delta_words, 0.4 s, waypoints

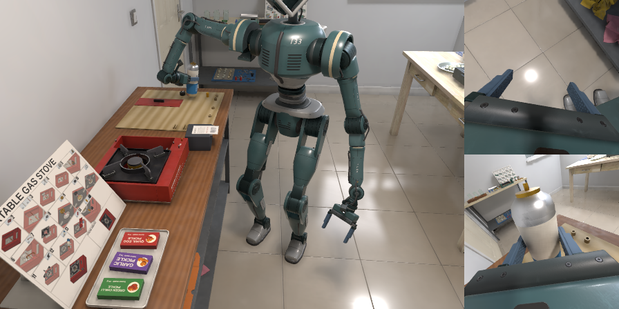R -229 684 1911, 60 28 75, 77 6 -64, 61. L 454 1150 1160, -41 84 -34, -61 2 79, 110. Base. Camera 1618, 0 53 85, 100 1 0

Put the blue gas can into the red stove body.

R left 31 up 9 near 151 tipnear 8 cw 10 tipleft 18 close 10 L right 0
